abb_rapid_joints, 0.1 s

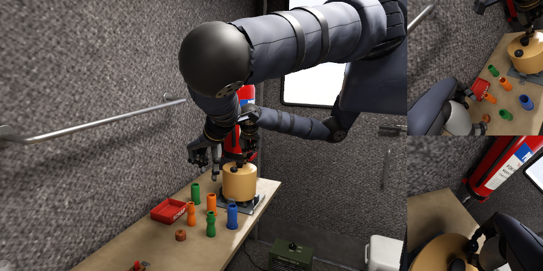R joints 19 -1 -42 92 -26 -114 95, 470 -84 914, 0 0 -100, 44 -90 0, 12, tips 14 27 124, 16 64 125, 6 44 63, -10 41 57, -22 41 51. L joints 70 69 -105 127 27 -44 62, 423 223 977, 0 0 -100, -92 39 0, 29, tips 15 -17 124, 15 -77 125, 6 -44 74, -10 -40 66, -21 -39 60. Torso joints 847. Base. Camera -20 852 1305, 57 -78 -27, -81 -58 -2
T_ROB_R: MoveAbsJ [18.9,-0.6,-42.5,92.2,-26.0,-114.0,94.8], vmax, fine, tool0;
T_ROB_R: g_MoveTo 11.9;
T_ROB_R: Set_thumb [13.8,27.4,124.0];
T_ROB_R: Set_index [15.5,64.5,125.4];
T_ROB_R: Set_middle [6.1,44.3,63.2];
T_ROB_R: Set_ring [-9.8,41.1,57.0];
T_ROB_R: Set_little [-21.8,40.6,51.5];
T_ROB_L: MoveAbsJ [69.9,69.3,-105.4,127.4,27.0,-44.4,61.8], vmax, fine, tool0;
T_ROB_L: g_MoveTo 28.6;
T_ROB_L: Set_thumb [14.8,-16.6,124.1];
T_ROB_L: Set_index [14.7,-76.8,125.3];
T_ROB_L: Set_middle [6.1,-43.5,74.2];
T_ROB_L: Set_ring [-9.9,-40.1,66.1];
T_ROB_L: Set_little [-21.2,-38.8,59.8];
Set_torso [847.1];
Set_base [0.0,0.0,0.0];

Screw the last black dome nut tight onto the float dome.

T_ROB_R: MoveAbsJ [18.7,4.1,-45.7,97.0,-22.1,-109.7,88.3], vmax, fine, tool0;
T_ROB_R: g_MoveTo 14.3;
T_ROB_R: Set_thumb [13.8,24.5,124.0];
T_ROB_R: Set_index [15.5,66.5,125.4];
T_ROB_R: Set_middle [6.1,43.4,64.3];
T_ROB_R: Set_ring [-9.9,40.8,57.4];
T_ROB_R: Set_little [-21.7,40.5,52.5];
T_ROB_L: MoveAbsJ [70.1,69.3,-105.4,127.7,27.2,-44.8,61.7], vmax, fine, tool0;
T_ROB_L: g_MoveTo 28.9;
T_ROB_L: Set_index [14.6,-76.7,125.3];
T_ROB_L: Set_middle [6.5,-43.2,74.5];
T_ROB_L: Set_ring [-9.9,-40.1,65.8];
T_ROB_L: Set_little [-20.9,-38.8,59.9];
Set_torso [845.6];
Set_base [0.0,-0.1,0.0];
